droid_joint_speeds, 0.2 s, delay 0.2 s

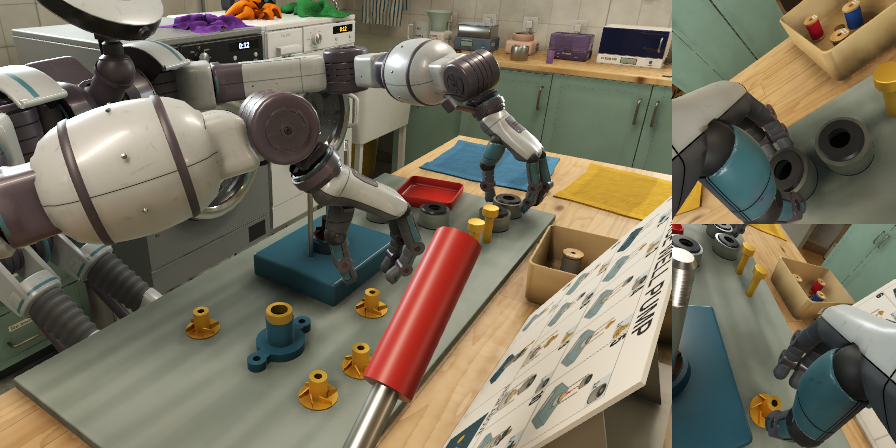R joints 132 60 -82 103 -93 63 -167, 799 -250 982, 3 2 -100, 84 53 4, 38, tips 21 29 153, 33 87 154, 9 87 154. L joints 131 39 -86 80 75 -64 30, 954 174 949, 0 0 -100, -97 25 0, 50, tips 22 -22 153, 33 -93 155, 9 -92 154. Torso joints 271. Camera 989 -890 1374, -32 84 -44, 93 36 1

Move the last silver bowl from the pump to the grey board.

[-0.01, -0.01, 0.00, -0.01, 0.00, -0.01, -0.01, 0.68, 0.000, 0.000, 0.000, 0.000, 0.000, 0.000, 0.000, 0.000, 0.000, 0.00, 0.00, 0.00, 0.00, 0.00, 0.00, 0.00, 0.70, 0.000, 0.000, 0.000, 0.000, 0.000, 0.000, 0.000, 0.000, 0.000, 0.000]
